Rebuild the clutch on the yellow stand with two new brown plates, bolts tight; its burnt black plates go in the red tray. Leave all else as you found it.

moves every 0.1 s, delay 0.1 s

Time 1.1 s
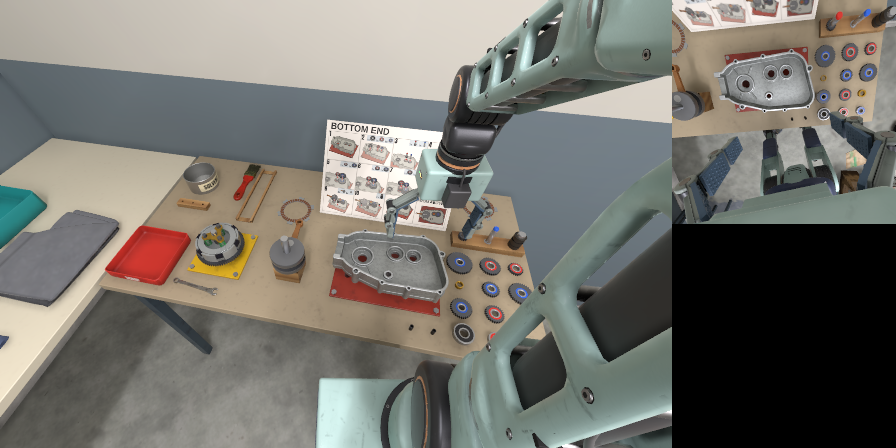C551 R541614342499600500600501497138e532498268

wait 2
B500503500
B501506499
B501508498
B502510498
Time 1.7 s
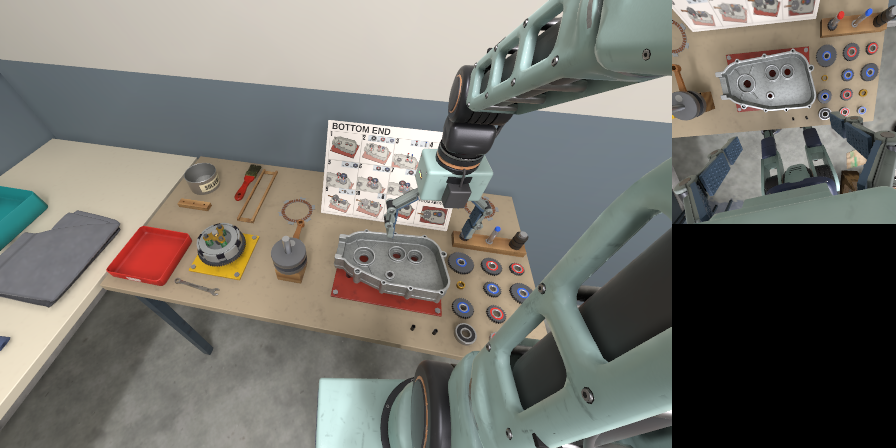C551 R541614342499600500600501497138e532498268

B502513497
B502516497
B503519497
B503521496
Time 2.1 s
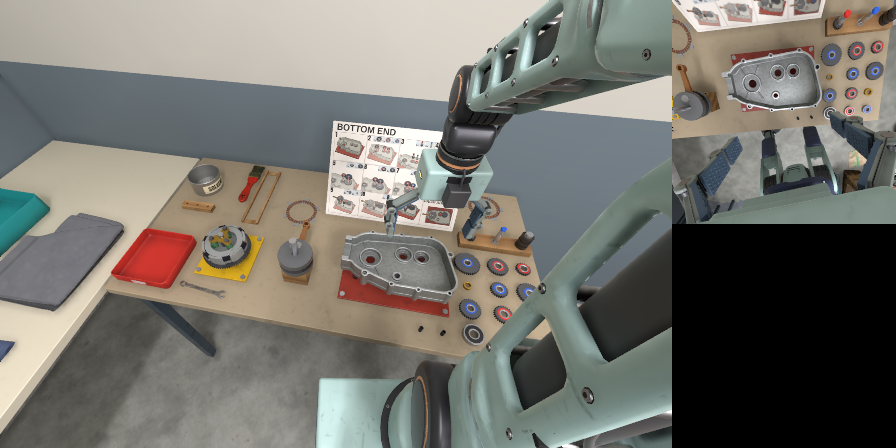C551 R541614342499600500600501497138e533498267

B503523495
B504525495
B504527495
B504529495
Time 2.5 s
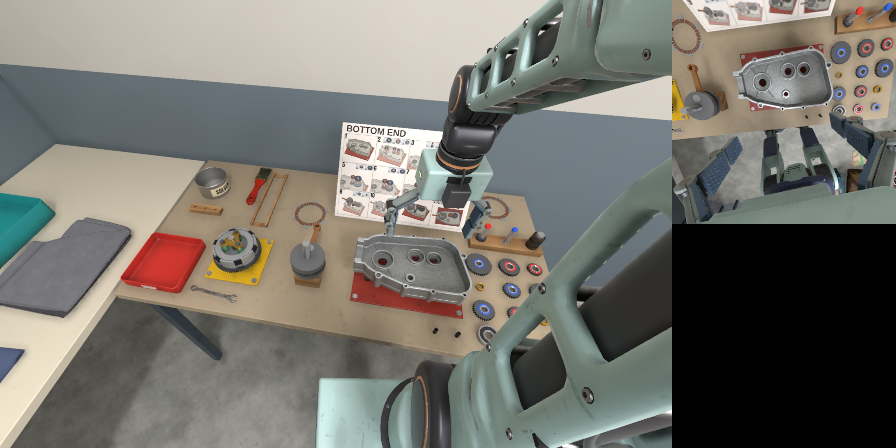C551 R541614342499600500600501497138e532498267

B504531494
B505532494
B505534493
B506535493
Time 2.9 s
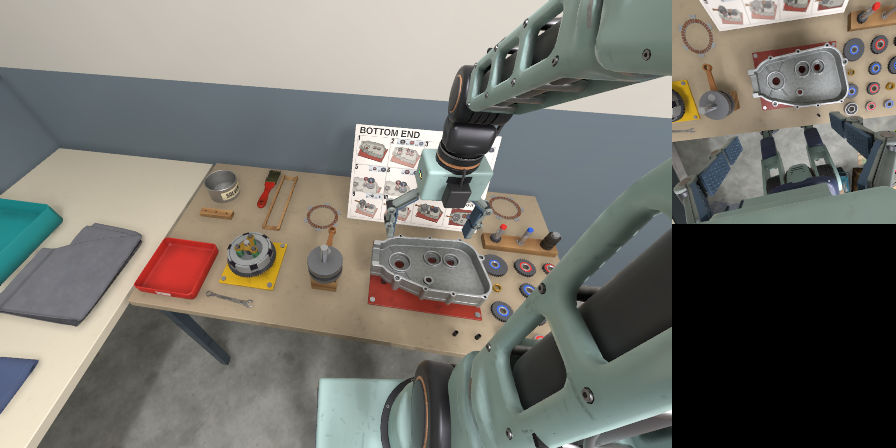C551 R541614342499600500600501497138e533498267

B506537493
B506537493
B505537493
B506539493
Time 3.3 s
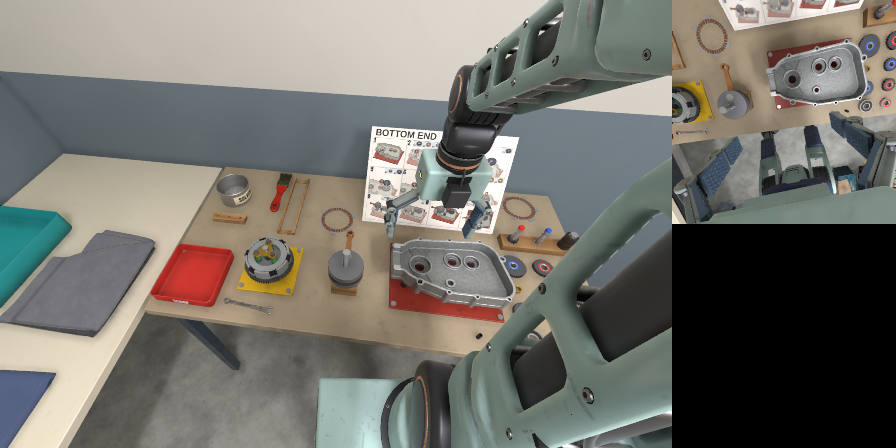C551 R541614342499600500600501497138e531498268

B506539493
B506540492
B506540492
B506540492
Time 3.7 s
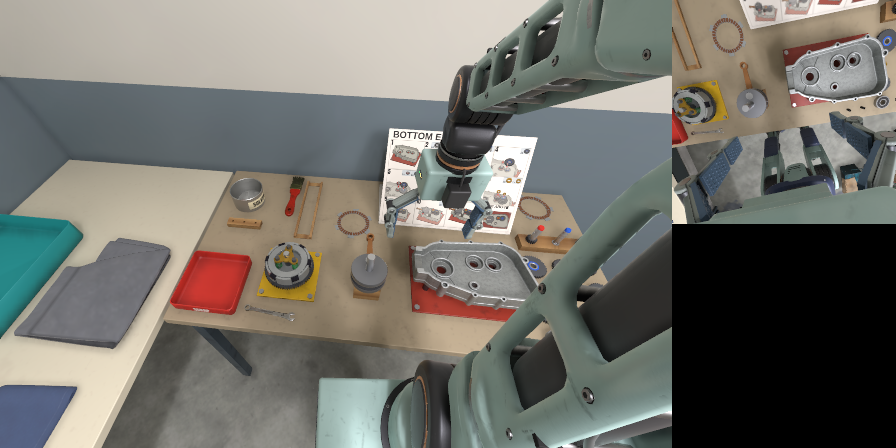C551 R541614342499600500600501497138e534498267

B506540492
B506538493
B506538493
B505538493
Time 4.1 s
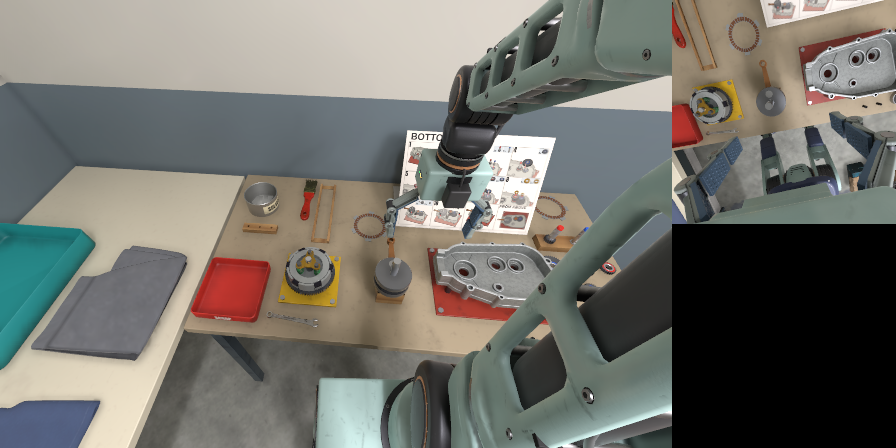C551 R541614342499600500600501497138e534498267

B505537493
B505535493
B505534493
B505533494
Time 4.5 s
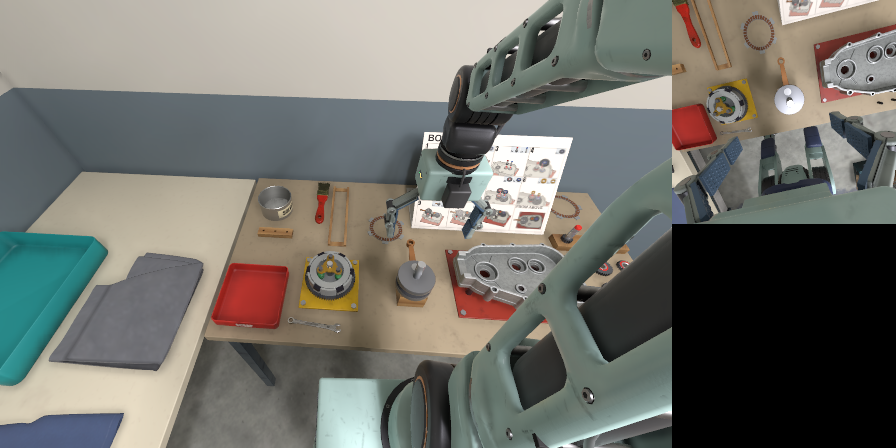C551 R541614342499600500600501497138e533498267

B505532494
B505530494
B504528495
B504525495
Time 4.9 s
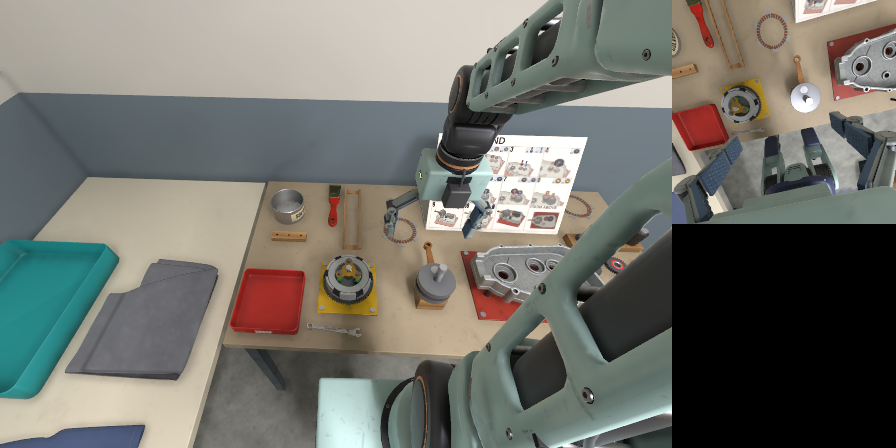C551 R541614342499600500600501497138e533498267

B503523495
B503521496
B503519497
B503517497
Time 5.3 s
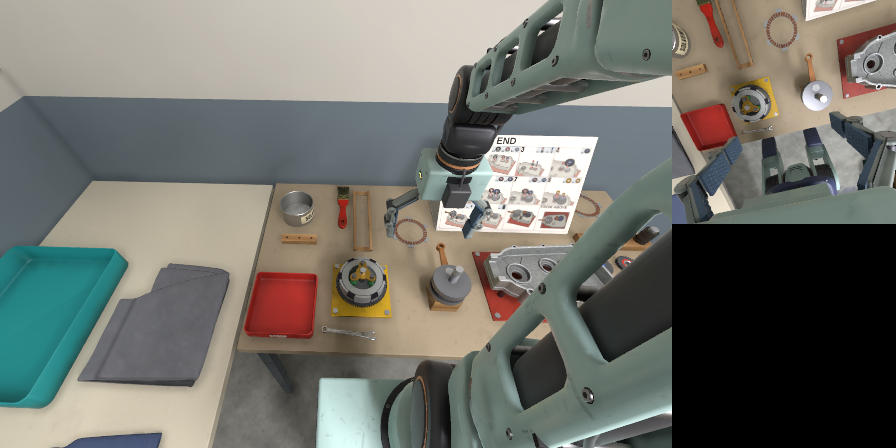C551 R541614342499600500600501497138e532498268

B502515497
B501512498
B501510498
B501507498
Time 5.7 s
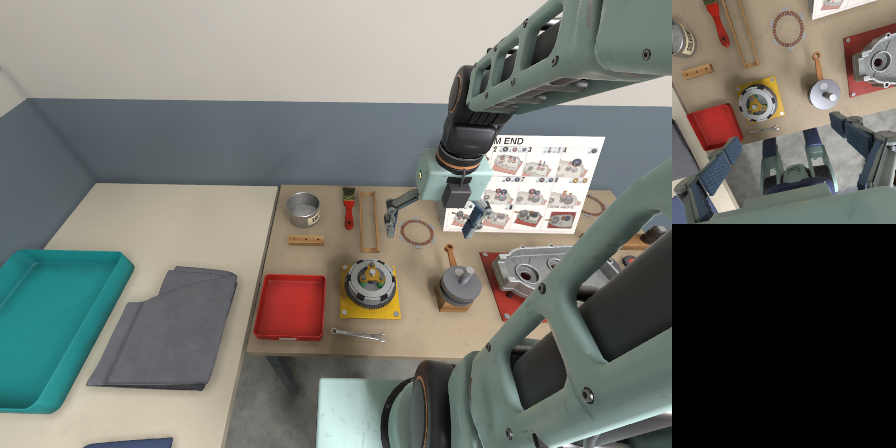C551 R541614342499600500600501497138e532498268

B501504499
hold
hold
R499501500500500500460
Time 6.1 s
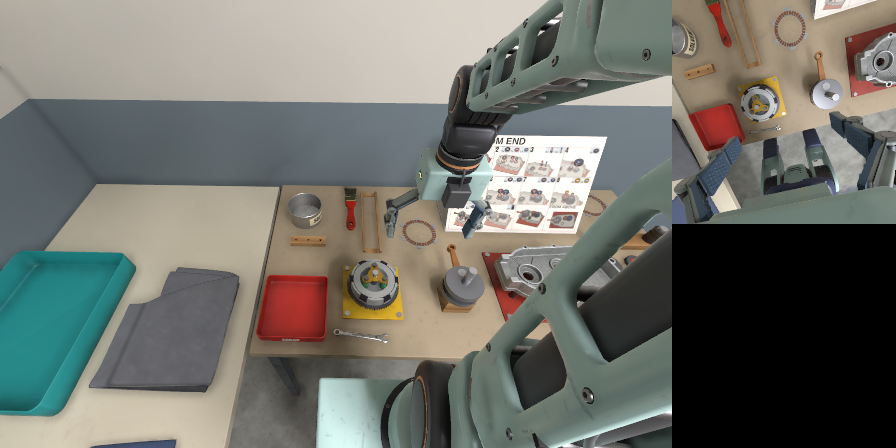C551 R541614342499600500600501497138e532498268

R495507501500502500460
R491516502500504500460
R485526504500506500460
R480534505500508500460
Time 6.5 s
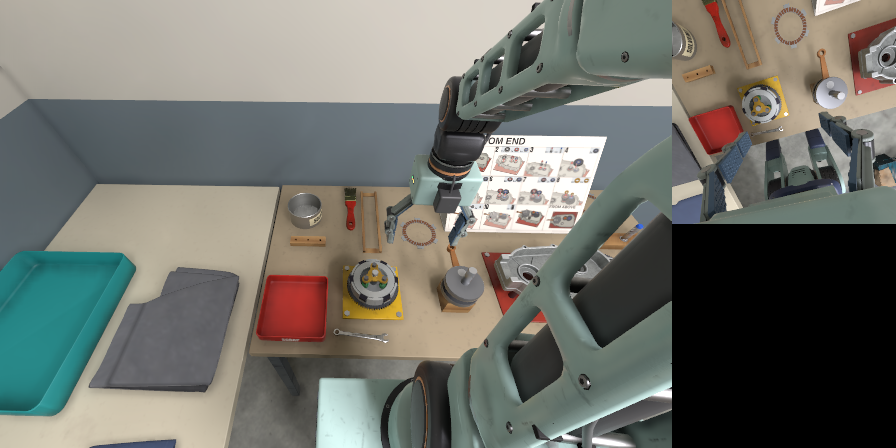C551 R538620343500600499600500492099e532498272

R477538506500509500471
R476539506501509500500
R477538505501508500500
R478536505501508500500
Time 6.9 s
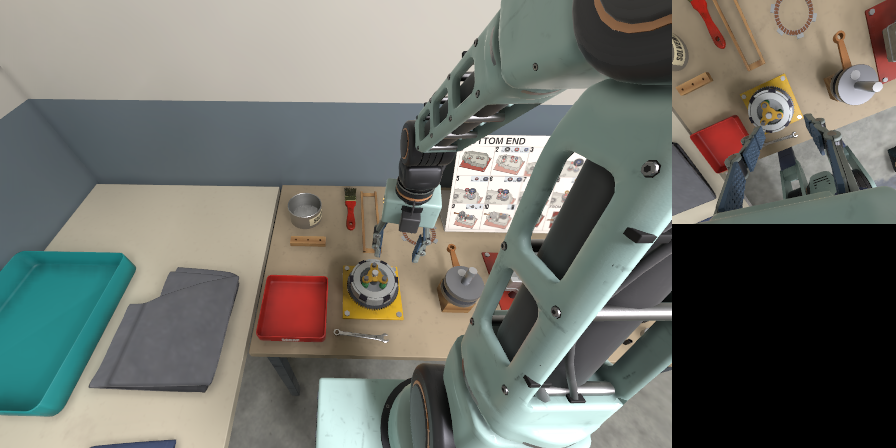C551 R527637345500600499598500478070e531501288

R484529504501506500500
R490521502500504500500
R495511501
hold
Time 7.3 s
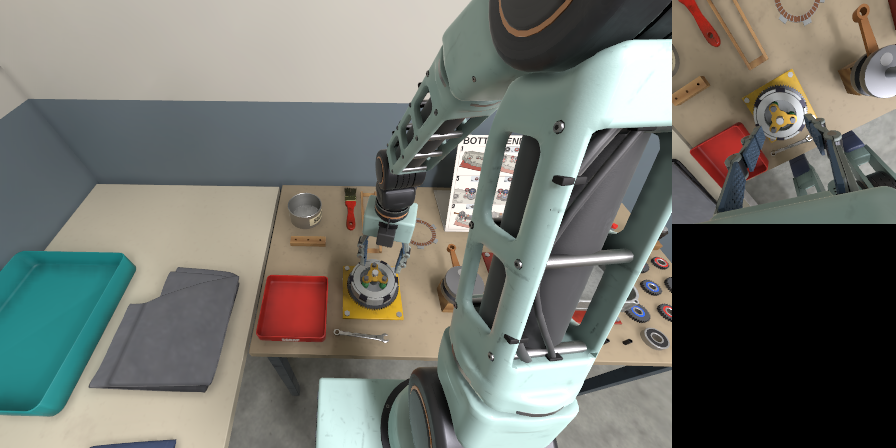C551 R522647346501600499596499472070e529505297

R500499500501500501500
hold
hold
hold
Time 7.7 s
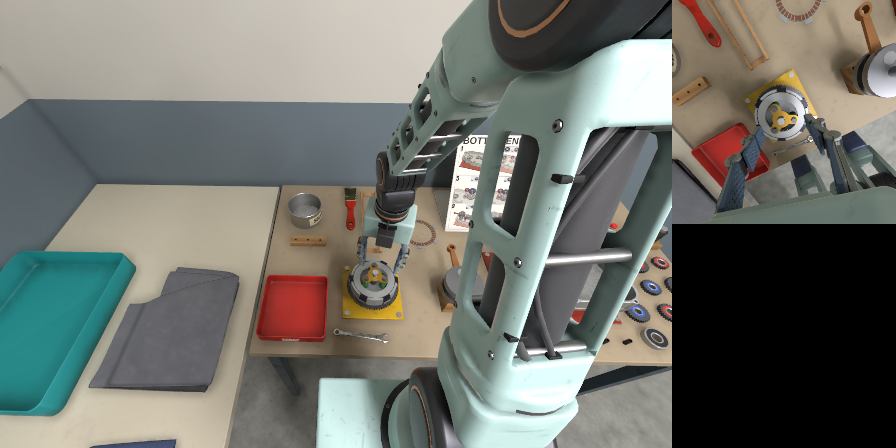C551 R522647346500600500596500472070e529504297

hold
R499506509500491500460
R497513517500483500460
R497517520500481500460
R497518518500483500460
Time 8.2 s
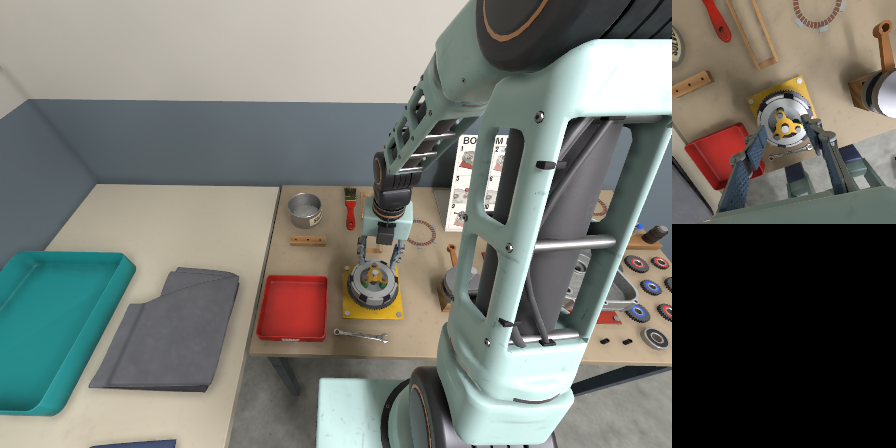C551 R522651351500600500599500487056e530507301

R498516510500490500467
R500514504
R500508500
hold
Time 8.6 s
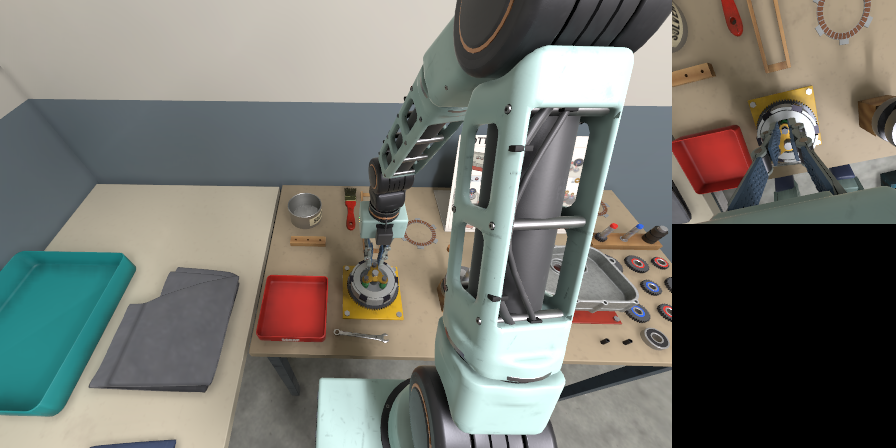C551 R521657355500600499600500500016e530511310

hold
R500500500500500500484
hold
hold
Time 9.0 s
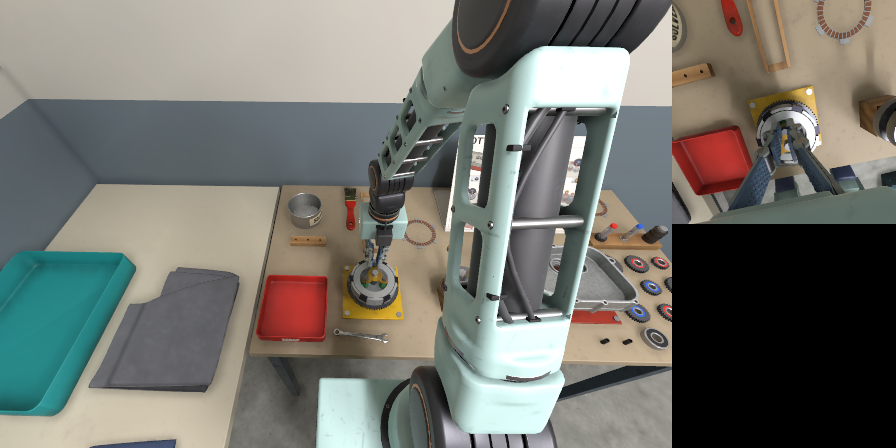C551 R521657354500600499600500500009e530512311

hold
R500500500500498500500
R500500500500490500500
R499500500500481500500
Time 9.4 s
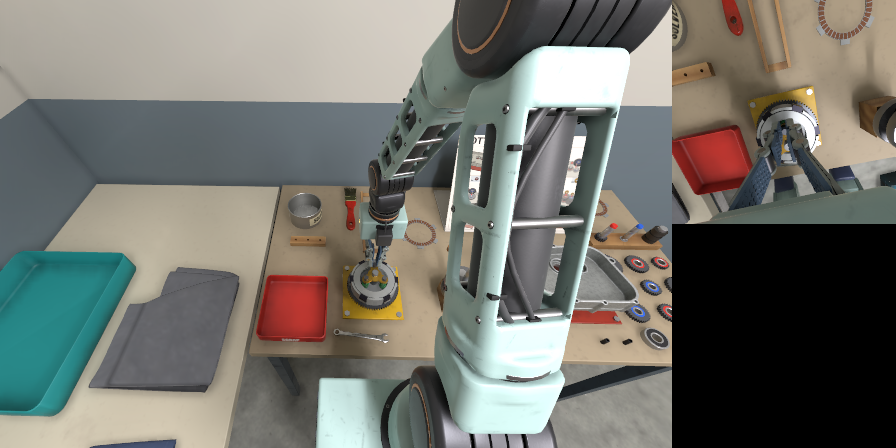C551 R521657354500600500600500503009e530512311

R498500500500472500500
R498500499500465500500
R498500499500463501500
R498500499500463501500
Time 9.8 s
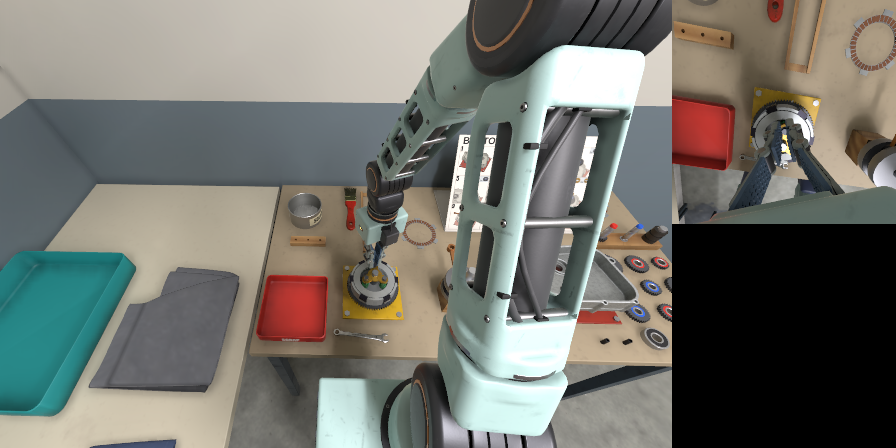C551 R520657354499600500585501552009e535512311

R498500498500463500500
R498500498500465500500
R499500499500478500500
hold
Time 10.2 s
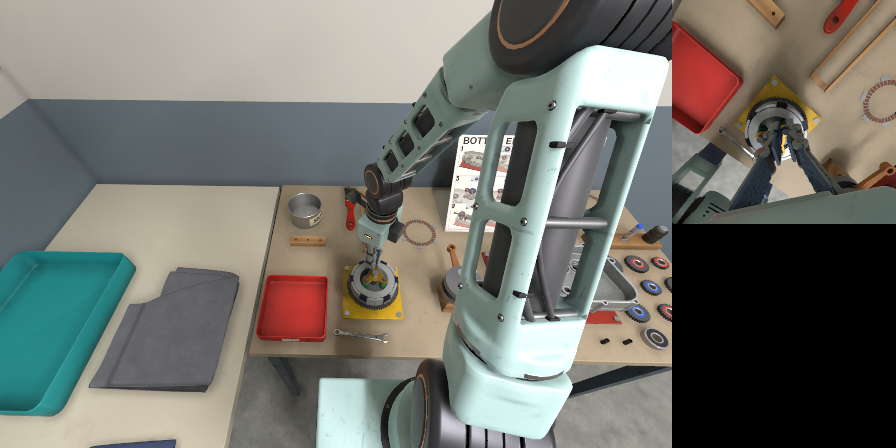C551 R519657354500600500553501585009e538513311

hold
R501500501500519500510
R501500502500538500507
R502500502500550500500
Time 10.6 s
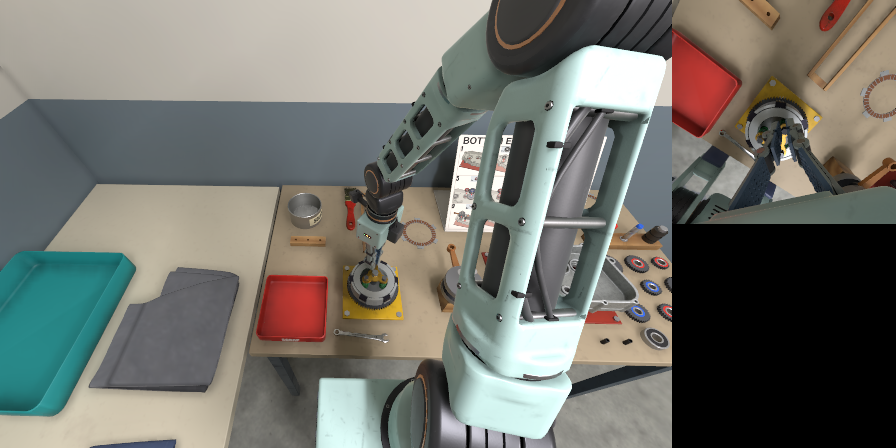C551 R520657354500600500567501574015e537512311

R503500502500556500500
R504500501500558500500
R504500500500558500500
R504499500500559500500
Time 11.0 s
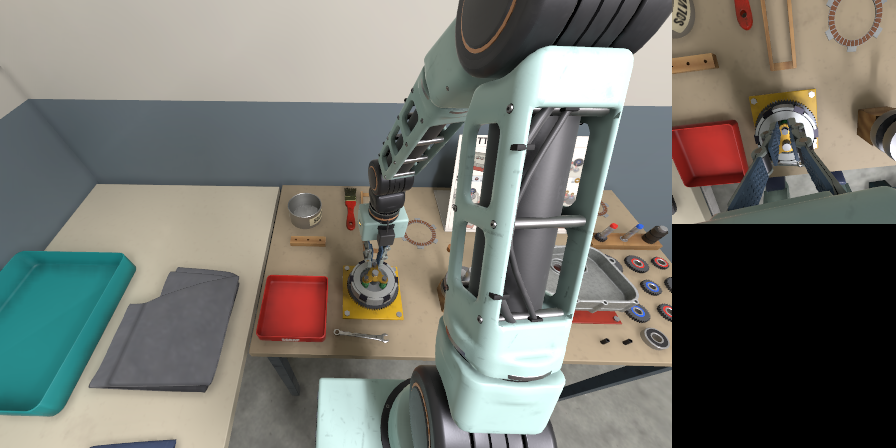C551 R521657354499600499599501489016e529512310

R503499499500558500500
R503500498500557500500
R502500497500554500500
R501500498500533500500
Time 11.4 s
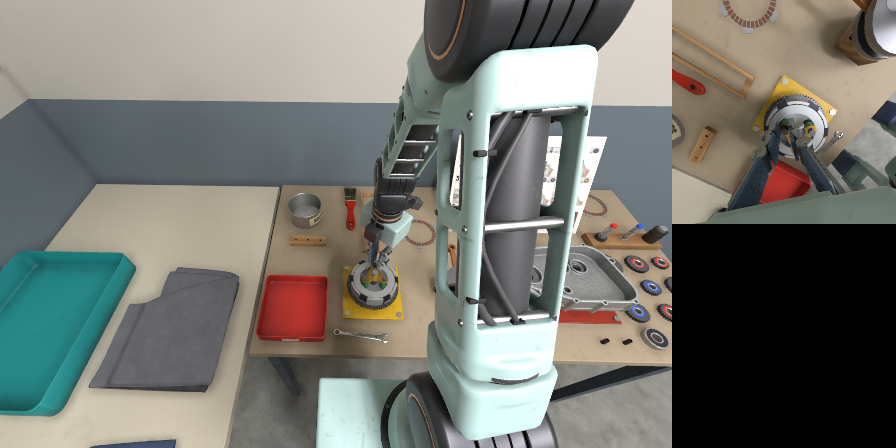C551 R523657354499600499556500417016e522511309

R500500499500511500500
hold
hold
R500500501500494500492
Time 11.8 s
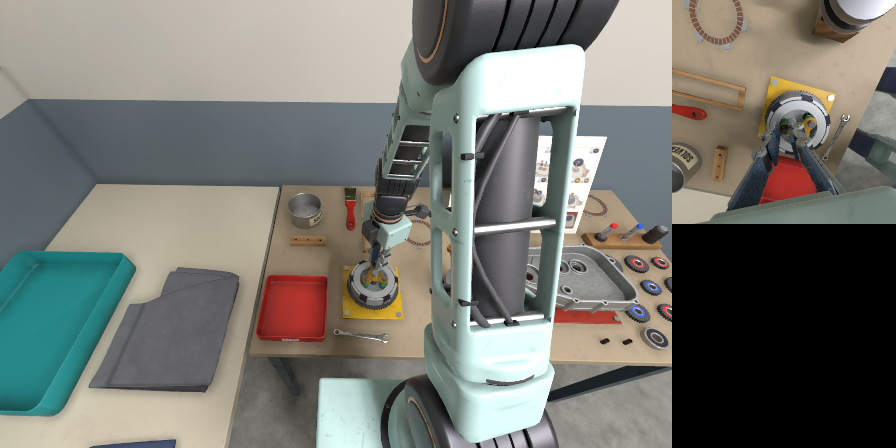C551 R523657353499600500547500412016e522511309

R500500501500485500500
R499500501500470500500
R498500502500455500500
R498500502500447500500
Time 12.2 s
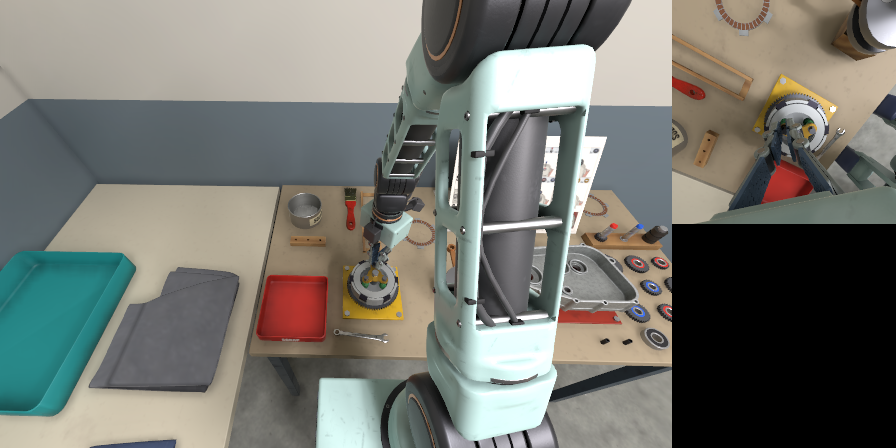C551 R522657354499600499574500432009e524511309

R497500501500445500497
R497500501501445500500
R497500500501446500500
R497500499500445500500
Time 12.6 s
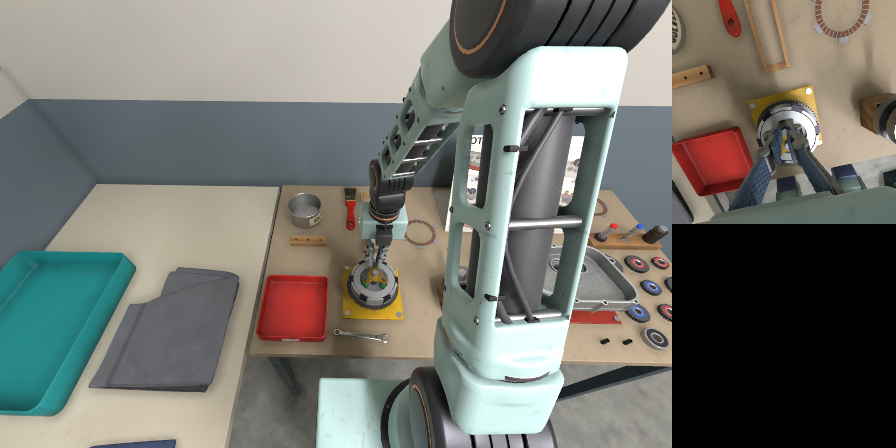C551 R521657354500600500600500508009e529512310

R497500499500445500500
R497500498500449500500
R498500498500456500500
R499500499499474501500
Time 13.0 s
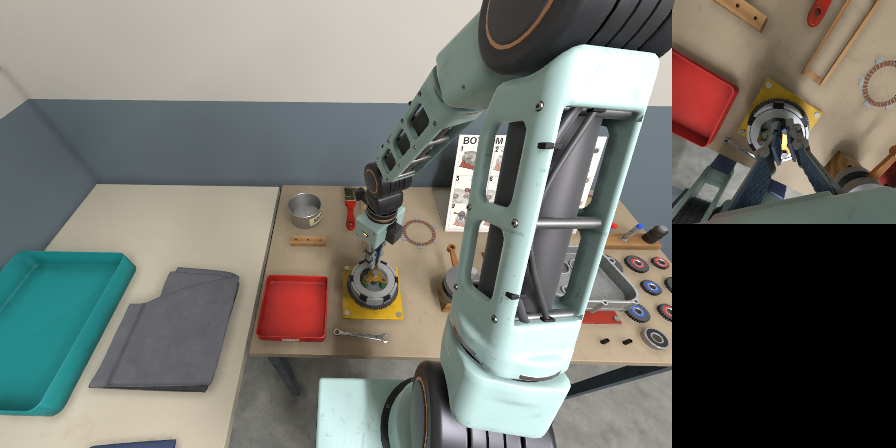C551 R520657354500600500565500576009e535512311

R499500500499491501500
R500500500500499500500
hold
hold
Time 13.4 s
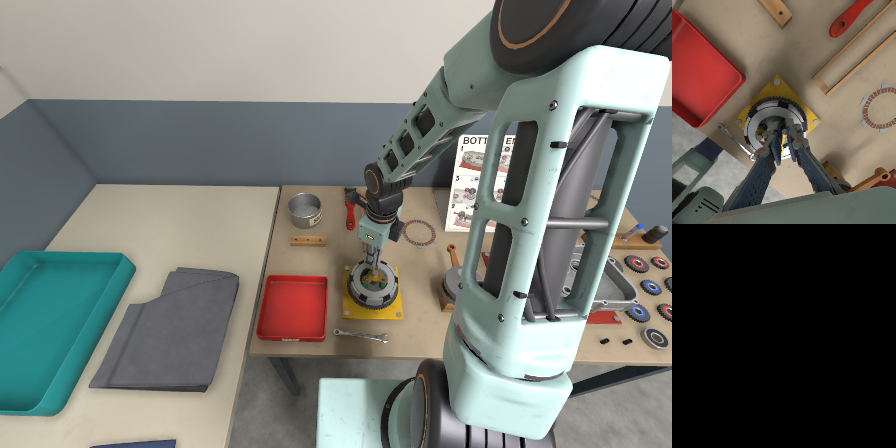C551 R520657354499600500552501585009e538512311

R501500501500519500507
R501500502500539500500
R502500502500550500500
R503500502500555500500
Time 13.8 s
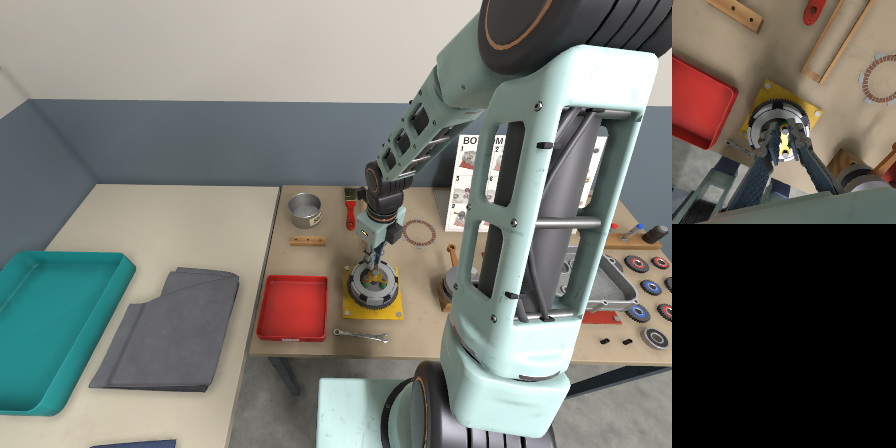C551 R520657354499600500580501560016e535512311

R504500501500557500500
R504500500500558500500
R503500499500557500500
R503500499500557500500e488499498
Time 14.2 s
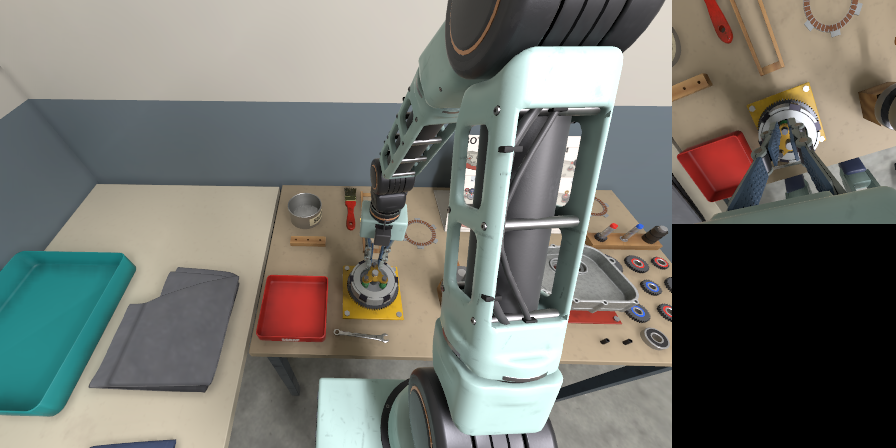C551 R522657354499600500594501467016e527512310

R503500498500557500500
R503500497500554500500
R501500498500534500500
hold
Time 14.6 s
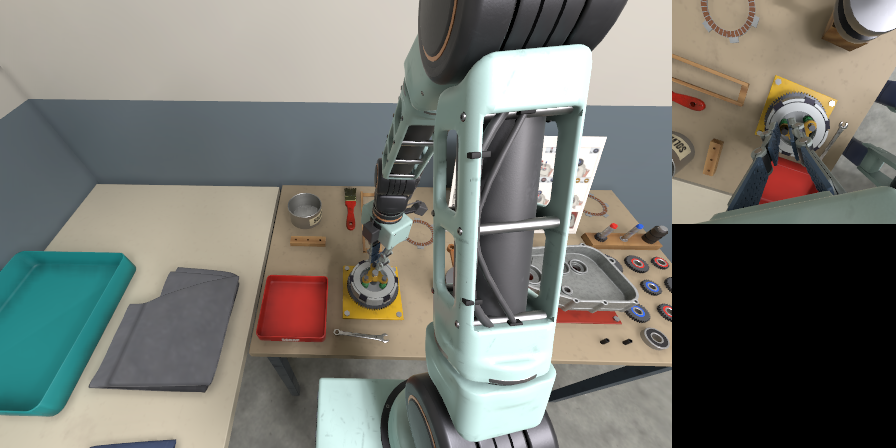C551 R523657354499600500551500414016e523511309

hold
hold
R500500500500494500492
R500500501500486500500
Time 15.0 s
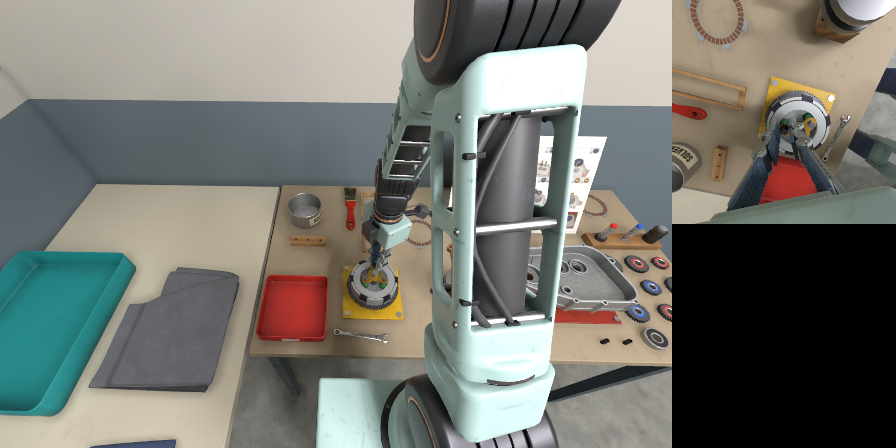C551 R523657354499600500551500414015e522511309

R499500502500470500500
R498500502500455500496
R497500502500447500500
R497500501500445500500
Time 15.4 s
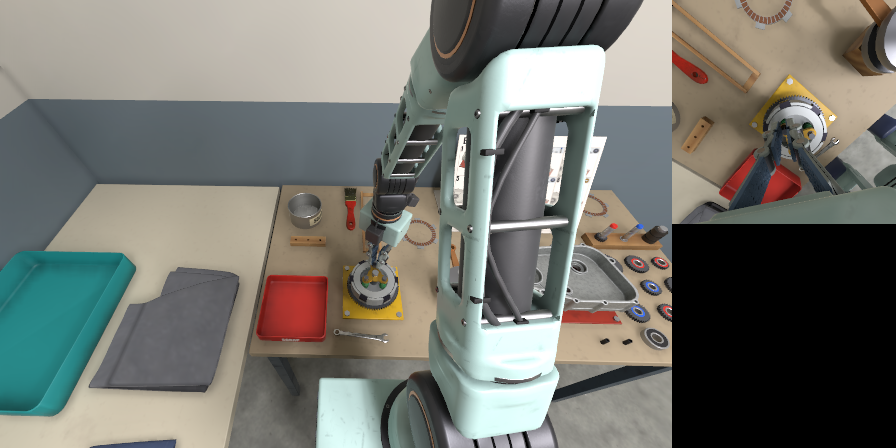C551 R522657354499600500585501448010e525511310

R497500500500444500500
R497500500500445500500
R497500499500445500500
R497500499500446501500
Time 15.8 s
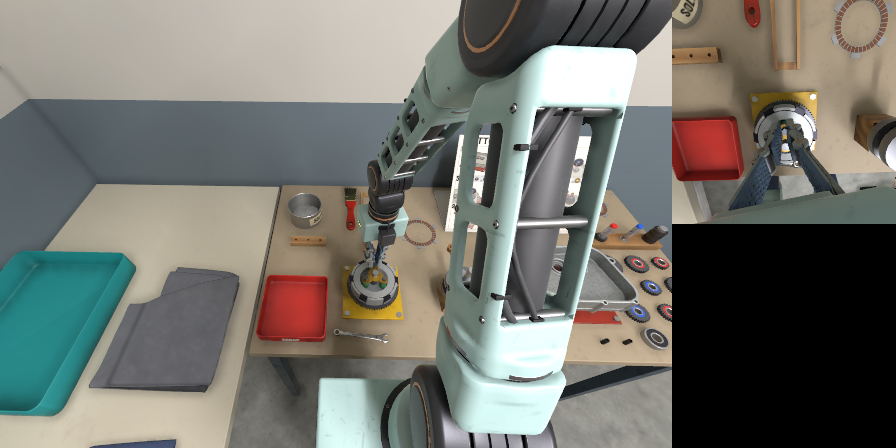C551 R521657354500600500596500530009e531512311

R497500498500450501500
R498500498500457500500
R499500499500475500500
R499500500500492500500
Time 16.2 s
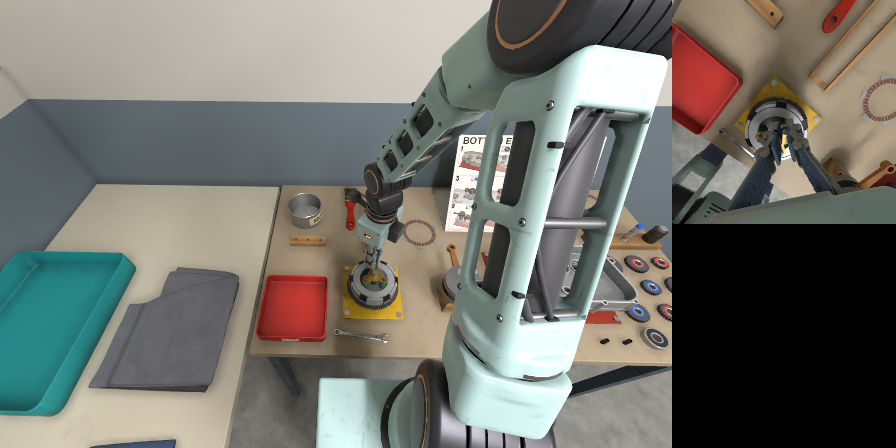C551 R520657354500600500555500584009e537512311

hold
hold
R500500501500519501507
R501500502500538501500
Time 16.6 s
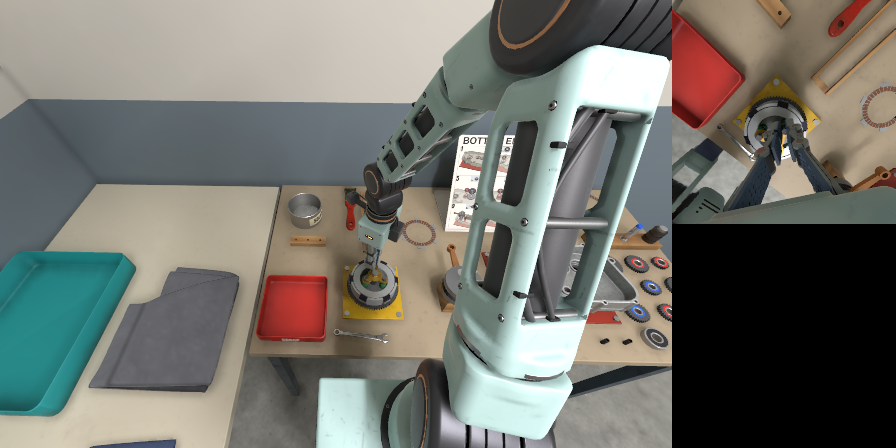C551 R519657354500600500556500583010e538512311

R503500502500549500500
R504500502500555500500
R503500501500557500500
R503500500500558500500
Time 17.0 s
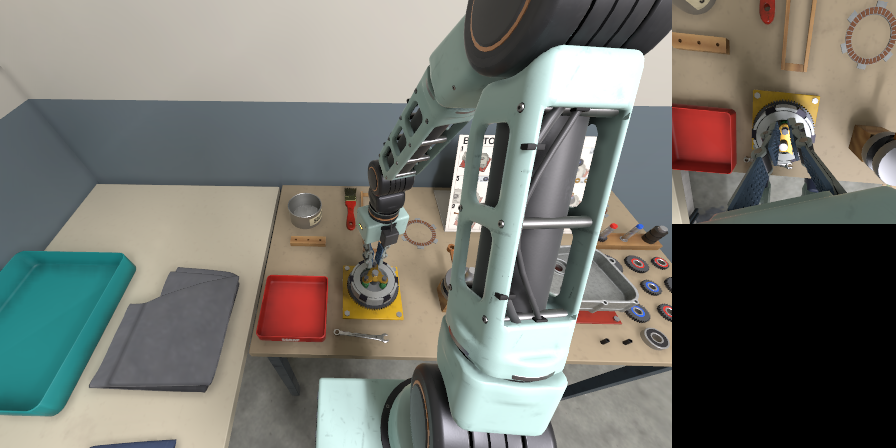C551 R521657355499600500598501521016e532512311

R504499499500558500500
R504499498500558500500
R503500498499559500500
R502500498499554500500
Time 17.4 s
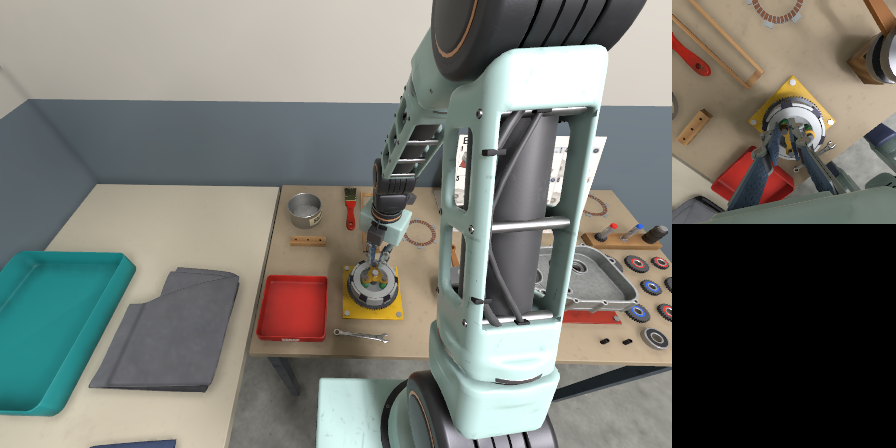C551 R522657354499600500579501439016e525511309

R501500499500534500500
R501500499
hold
hold
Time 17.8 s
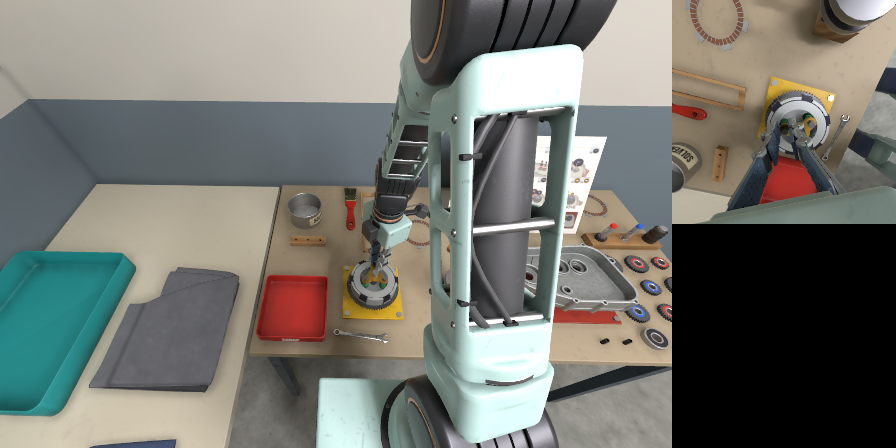C551 R523657354499600500547500412016e521511309

R499500500500494500492
R499500501500486500500
R499500502500470500500
R498500502500455500497
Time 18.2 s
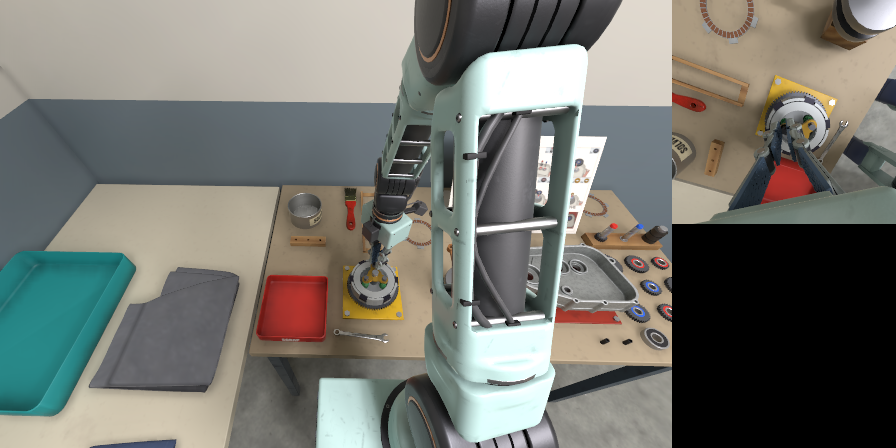C551 R523657354499600500560500420010e522511309

R497500502500447500500
R497500501500445500500
R497500500500445500500e519501502
R497500500500445500500
